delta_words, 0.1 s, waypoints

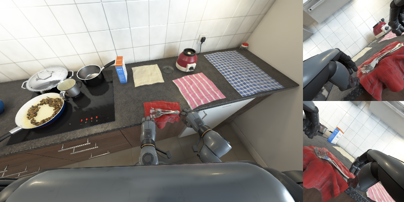R 187 559 269, -23 82 52, -33 -57 76, 16, tips 17 32 123, 25 64 124, 6 65 125, -14 63 121. L -6 561 229, -4 82 57, 5 57 -82, 16, tips 17 -32 123, 25 -64 124, 6 -65 125, -14 -64 121. Base. Head -2 55. Camera 1521, 0 82 57, 100 0 0

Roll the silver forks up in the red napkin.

R away 20 tipnear 4 tipright 2 close 10t500502500i500496500m500496500r500496500 L up 10 away 30 tipnear 4 close 10t500498500i500503500m500504500r500504500 B500500500 E503500
